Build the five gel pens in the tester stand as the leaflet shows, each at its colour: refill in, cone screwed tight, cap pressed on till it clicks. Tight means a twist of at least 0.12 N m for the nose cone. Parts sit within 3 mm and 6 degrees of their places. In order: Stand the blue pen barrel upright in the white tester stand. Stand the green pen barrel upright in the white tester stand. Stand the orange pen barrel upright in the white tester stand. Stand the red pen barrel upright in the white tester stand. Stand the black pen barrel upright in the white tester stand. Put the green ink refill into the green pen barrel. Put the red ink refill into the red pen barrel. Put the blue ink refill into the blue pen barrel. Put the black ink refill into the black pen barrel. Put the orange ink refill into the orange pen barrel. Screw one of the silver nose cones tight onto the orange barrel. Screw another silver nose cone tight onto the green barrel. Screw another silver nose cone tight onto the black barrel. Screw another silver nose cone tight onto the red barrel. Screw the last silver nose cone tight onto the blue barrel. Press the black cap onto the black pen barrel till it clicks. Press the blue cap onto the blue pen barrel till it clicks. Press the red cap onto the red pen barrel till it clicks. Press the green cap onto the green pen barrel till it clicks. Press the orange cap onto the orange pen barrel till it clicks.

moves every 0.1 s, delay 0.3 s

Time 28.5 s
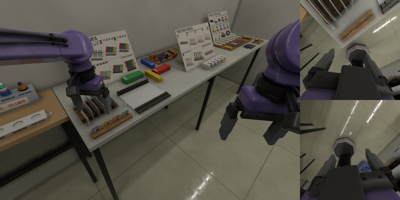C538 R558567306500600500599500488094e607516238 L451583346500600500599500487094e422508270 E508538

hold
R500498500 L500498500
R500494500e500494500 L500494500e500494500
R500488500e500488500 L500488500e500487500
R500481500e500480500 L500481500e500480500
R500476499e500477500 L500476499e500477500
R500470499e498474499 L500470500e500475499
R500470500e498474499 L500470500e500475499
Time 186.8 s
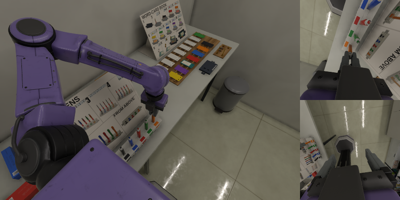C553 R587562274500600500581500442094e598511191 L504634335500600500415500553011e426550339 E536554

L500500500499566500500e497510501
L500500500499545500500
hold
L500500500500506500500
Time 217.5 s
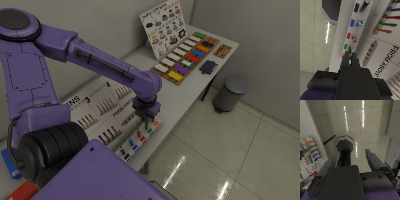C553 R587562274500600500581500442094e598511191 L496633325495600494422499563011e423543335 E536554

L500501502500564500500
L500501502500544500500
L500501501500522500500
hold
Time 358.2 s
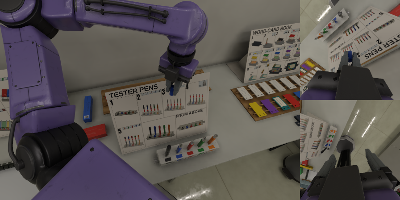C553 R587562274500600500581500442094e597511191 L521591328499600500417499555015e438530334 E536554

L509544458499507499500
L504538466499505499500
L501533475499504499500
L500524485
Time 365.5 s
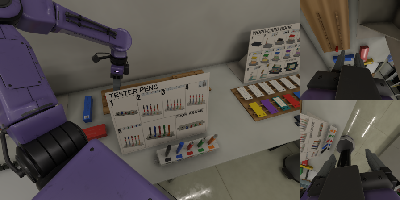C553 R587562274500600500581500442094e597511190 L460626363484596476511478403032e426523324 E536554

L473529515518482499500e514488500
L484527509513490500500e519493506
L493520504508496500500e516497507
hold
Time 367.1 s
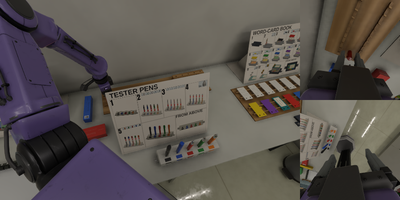C553 R587562274500600500581500442094e597511191 L442654372499600500551501414032e427528329 E536554

hold
hold
L500500500500500500468
hold
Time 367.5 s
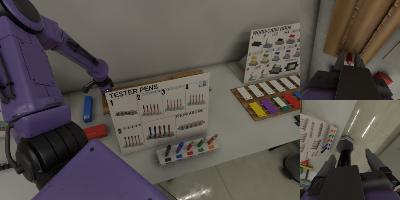C553 R587562274500600500581500442094e597511191 L442657372499600500551501414032e427531331 E536554

hold
hold
L501496500
L502484501
L506471503
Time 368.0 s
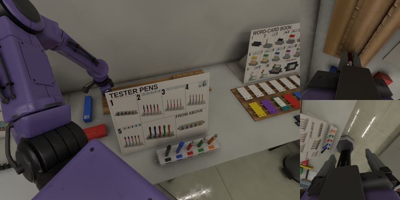C553 R587562274500600500581500442094e597511191 L442657372499600500551501414017e427531331 E536554

L518460510500502500500
L532455517500504500500
L543451521499506500500e510486493
L548450521499507500500
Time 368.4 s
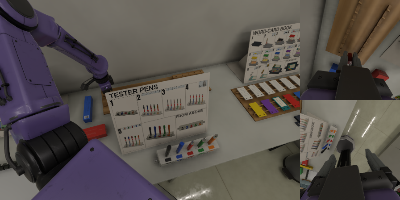C553 R587562274500600500581500442094e598511190 L444651373499600501551501414017e427528328 E536554

L550449519499508500500
L551449515500508499500
L552449511500508499500
L553450508500508499500
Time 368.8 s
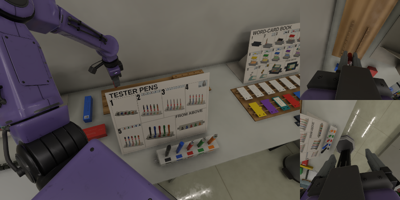C553 R587562274500600500581500442094e597511190 L459633380499600500544501410017e431522325 E536554

L554450504500509500500
L555451500500509500500
L556452496500509500500
L556454491499509499500
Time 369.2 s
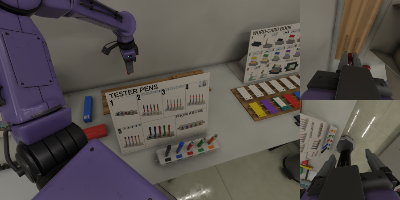C553 R587562274500600500581500442094e597511191 L478614385500600501535501406017e439517324 E536554

L557456485499509499500
L557459480500509500500e526493492
L557463474500509500500
L556468468500510500500
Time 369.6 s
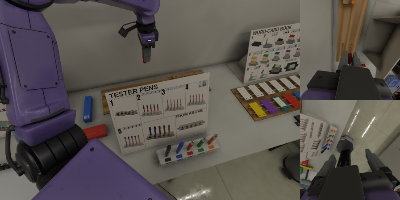C553 R587562274500600500581500442094e597511191 L499596383500600500524500403017e449513321 E536554

L555475460499510499500
L553482453500510499500
L548491447500509500500
L543500442500509500500
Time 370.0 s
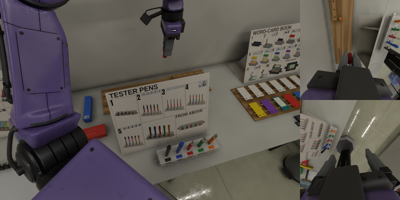C553 R587562274500600500581500442094e597511191 L520583373499600501512501401017e459510317 E536554

L536511439499509500500
L529520437499509499500
L521529437499508499500
L515536439499508499500
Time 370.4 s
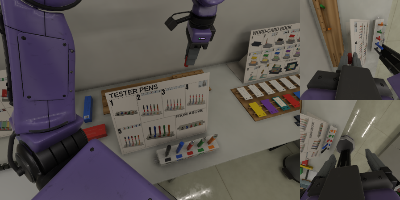C553 R587562274500600500581500442094e597511191 L537580354499600501500501400017e468507310 E536554

L510541441499508500500
L505545443500508500500
L501548446500507500500
L498549450500507499500
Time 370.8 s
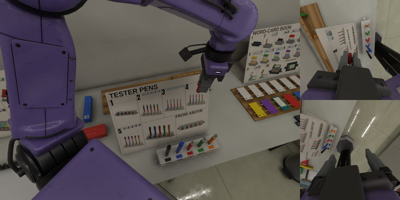C553 R587562274500600500581500442094e597511191 L545591331500600500489500401017e473504303 E536554

L496545456499506499500
L494540464499505499500
L495534474499504500500
L496528482
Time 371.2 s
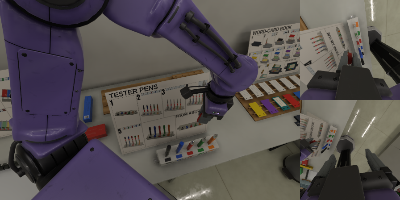C553 R587562274500600500581500442094e597511191 L546609311500600501480501402017e479504298 E536554

L498517491
hold
hold
L499500500
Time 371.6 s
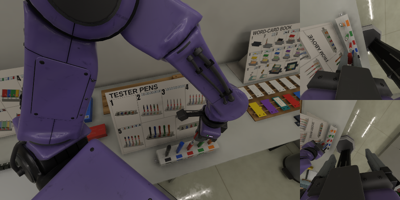C553 R587562274500600500581500442094e597511191 L544621302499600500475500403017e485506296 E536554

hold
hold
L500502500501500500500
L499504501
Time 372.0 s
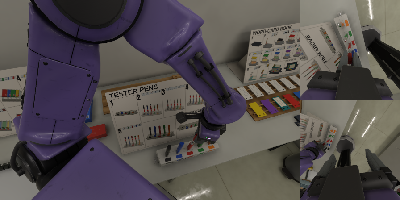C553 R587562274500600500581500442094e597511191 L544622302500600500475500403017e486507296 E536554

L499506501
L499506500
L500507500
L500507500
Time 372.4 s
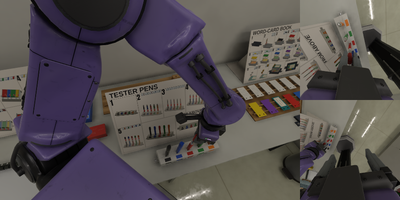C553 R587562274500600500581500442094e597511191 L544623302500600501475500403017e487507295 E536554

L500507500
L500506500
L500506500
L500506500
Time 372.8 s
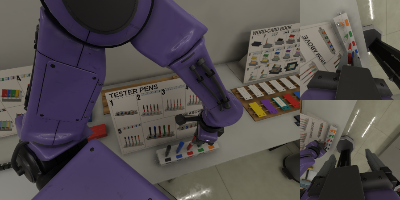C553 R587562274500600500581500442094e597511191 L544625302500600501475500403017e488508295 E536554

L500506500
L500506500
L500506500
L500507500
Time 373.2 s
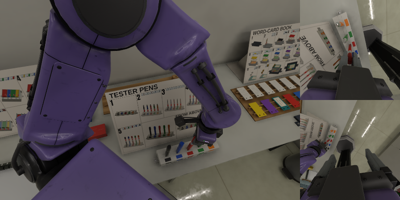C553 R587562274500600500581500442094e597511191 L544628302500600501475500403017e490509296 E536554

L500507500
L500506500
L500506500
L500506500
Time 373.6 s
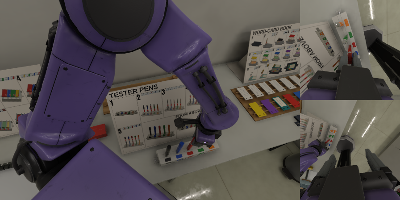C553 R587562274500600500581500442094e597511191 L544630302500600500475500403017e491510296 E536554

L499506500
L499506500
L500506500
L500507500
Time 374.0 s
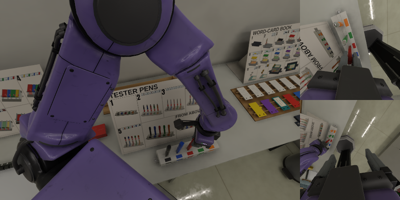C553 R587562274500600500581500442094e597511191 L544632302500600501475500403017e493511296 E536554

L500507500
hold
hold
L501501501500500500500
